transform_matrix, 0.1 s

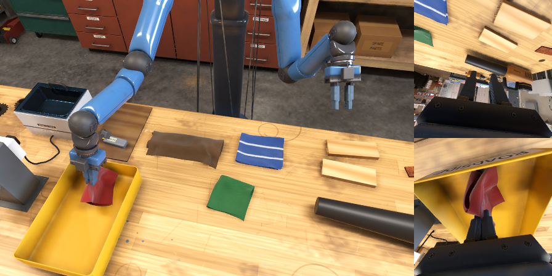R 758 -354 979, 27 -13 -95, 9 99 -10, 6. L 461 423 1114, 70 12 -71, -17 98 0, 30. Camera 1181 131 1799, -61 -13 -78, -16 99 -4
right matrix: -0.959 0.093 0.269 0.758 0.060 0.990 -0.126 -0.354 -0.278 -0.105 -0.955 0.979; gripper: 0.006
left matrix: -0.695 -0.174 0.698 0.461 -0.125 0.985 0.121 0.423 -0.708 -0.003 -0.706 1.114; gripper: 0.030

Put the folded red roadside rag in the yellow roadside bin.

right matrix: -0.960 0.092 0.264 0.757 0.056 0.988 -0.142 -0.365 -0.274 -0.122 -0.954 0.971
